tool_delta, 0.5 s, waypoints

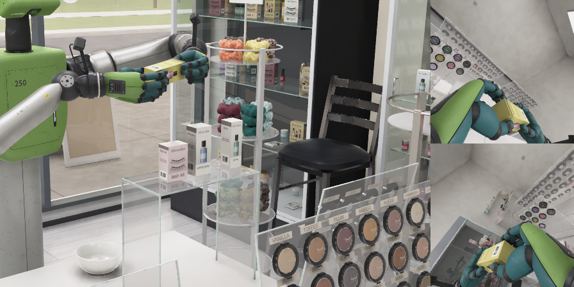R -141 264 1713, 62 -10 78, 79 10 -61, 34, tips 16 22 124, 20 71 125, 4 71 125, -13 71 121, -27 67 109. L -90 257 1774, -61 9 -79, -79 -11 60, 38, tips 15 -19 124, 23 -72 126, 6 -72 125, -10 -43 55, -22 -42 51. Camera 822, 1 25 97, 100 -2 0

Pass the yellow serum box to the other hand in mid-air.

R486489498500492499485t501520495i500489497m500493498r500497499l500500500 L499499457500500500529t500516500i500482500m500482500r500502505l501502505
